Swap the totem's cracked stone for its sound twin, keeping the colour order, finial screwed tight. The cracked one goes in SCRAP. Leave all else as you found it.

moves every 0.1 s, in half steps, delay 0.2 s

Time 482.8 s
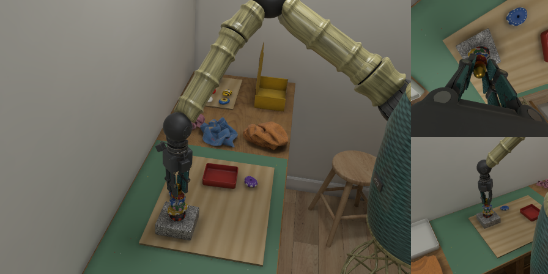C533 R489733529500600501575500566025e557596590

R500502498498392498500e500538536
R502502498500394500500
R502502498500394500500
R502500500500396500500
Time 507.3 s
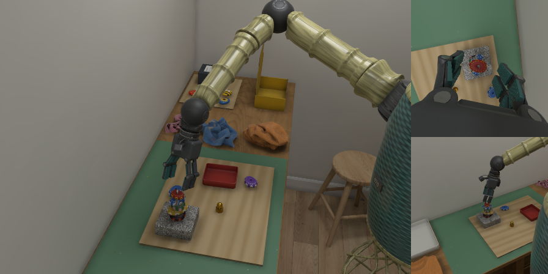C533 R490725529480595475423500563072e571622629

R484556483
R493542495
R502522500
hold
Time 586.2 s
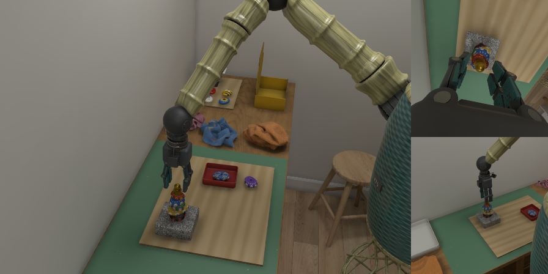C533 R489725528498600501597502477050e559589585

R532458503505472519500
R540462502503472519500
R544468501503474519500
R546474501501474518500
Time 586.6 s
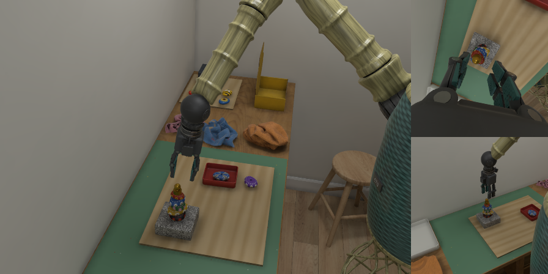C533 R495715529484599502599516497050e569577586

R542480501499476516500
R526490500501486508500e528472492
R510498502
R498500498500500500500
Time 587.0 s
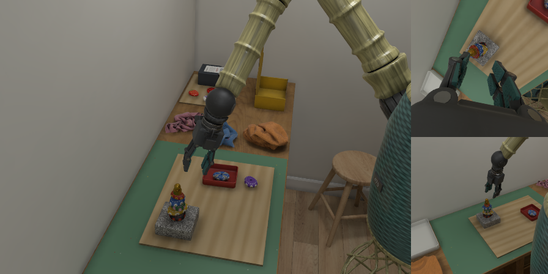C533 R505710529471596498594529515050e580566586

hold
hold
R502500500
hold
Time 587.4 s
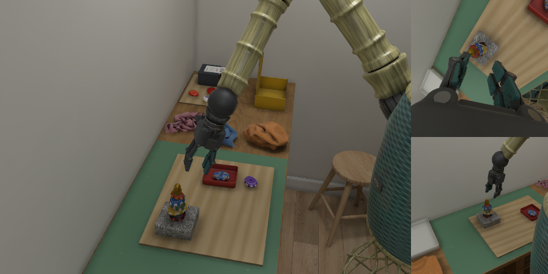C533 R505710529470596498594530516050e581564585

hold
hold
R500500500
hold
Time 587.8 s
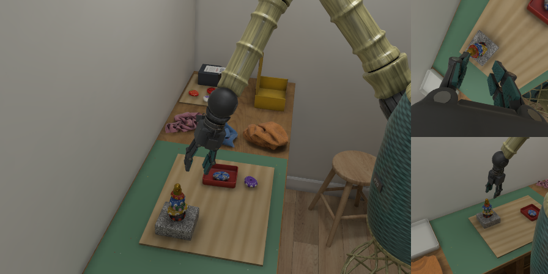C533 R505710529471596498594529516050e581565585

hold
R500500498
hold
hold
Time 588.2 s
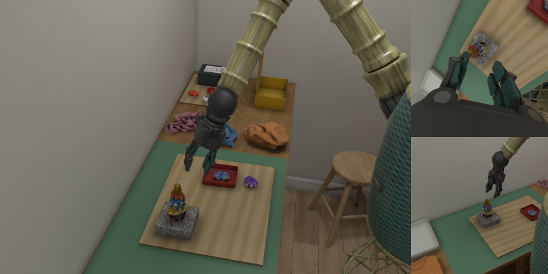C533 R505710530471596498594529516050e581565585

hold
hold
hold
hold
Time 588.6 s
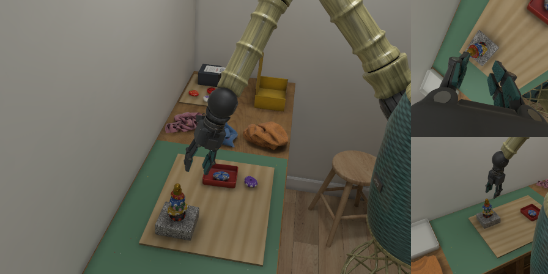C533 R505710529471596498594529516050e581565585

done
